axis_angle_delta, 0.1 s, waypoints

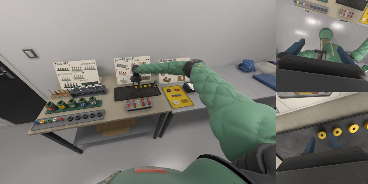R 927 -131 45, 0 0 -100, 1 -100 0, 47. L 419 263 870, 0 0 -100, 0 -100 0, 110. Base. Head -10 45. Camera 143 -12 740, 69 -12 -71, -17 -98 0

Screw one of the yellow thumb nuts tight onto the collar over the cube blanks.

right position: 0.1 0.0 -2.4
left position: 0.1 0.0 0.0; rotation: 0.87 0.49 0.09 0.3
base: 0.0 0.0 0.0
head: -0.2 -0.2
